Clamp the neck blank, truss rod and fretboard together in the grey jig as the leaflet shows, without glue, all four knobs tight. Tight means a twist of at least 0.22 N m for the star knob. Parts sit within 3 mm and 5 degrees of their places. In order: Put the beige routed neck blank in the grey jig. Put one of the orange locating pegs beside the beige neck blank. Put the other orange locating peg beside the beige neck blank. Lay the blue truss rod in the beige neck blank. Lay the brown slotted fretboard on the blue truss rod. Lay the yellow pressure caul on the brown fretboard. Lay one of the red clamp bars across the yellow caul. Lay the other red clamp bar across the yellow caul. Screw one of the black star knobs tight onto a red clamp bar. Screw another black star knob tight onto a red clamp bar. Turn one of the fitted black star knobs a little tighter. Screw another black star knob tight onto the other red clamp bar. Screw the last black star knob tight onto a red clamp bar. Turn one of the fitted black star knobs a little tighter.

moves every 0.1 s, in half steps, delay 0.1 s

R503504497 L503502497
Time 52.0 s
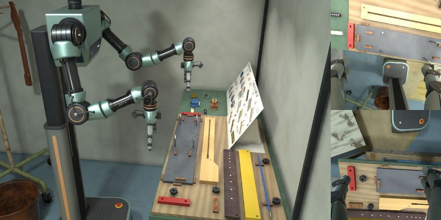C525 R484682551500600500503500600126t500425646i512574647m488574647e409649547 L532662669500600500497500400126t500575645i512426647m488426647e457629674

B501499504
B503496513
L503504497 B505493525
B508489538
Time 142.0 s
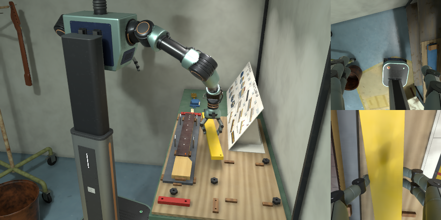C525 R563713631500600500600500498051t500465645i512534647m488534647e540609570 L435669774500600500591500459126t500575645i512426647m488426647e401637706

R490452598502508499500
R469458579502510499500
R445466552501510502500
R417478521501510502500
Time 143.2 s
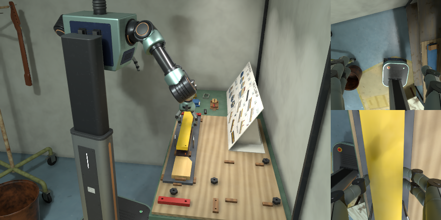C525 R530713642500600500599500485051t500466645i512534647m488534647e519630566 L435669774500600500591500459126t500575645i512426647m488426647e401637706

hold
hold
hold
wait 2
R503500497
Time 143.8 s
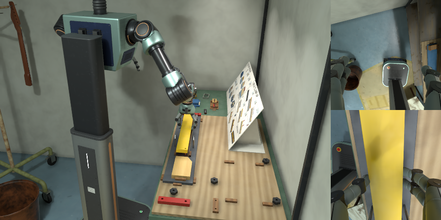C525 R529716642499600500599501485051t500466645i512534647m488534647e515634567 L435669774500600500591500459126t500575645i512426647m488426647e401637706

hold
R502500496
hold
hold
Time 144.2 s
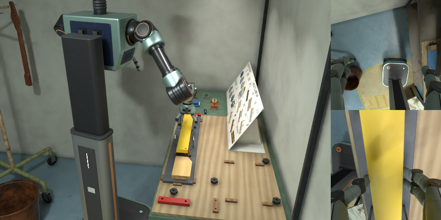C525 R530716642499600500599501485051t500466645i512534647m488534647e515634567 L435669774500600500591500459126t500575645i512426647m488426647e401637706

R502508499
R502514499
R500518497
R500516497
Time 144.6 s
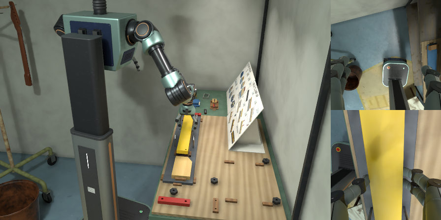C525 R530718642499600500599501485051t500466645i512534647m488534647e514635567 L435669774500600500591500459126t500575645i512426647m488426647e401637706

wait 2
R500500497
hold
R500504497t500523494i500480495m500481496
Rt500508499i500493499m500493499
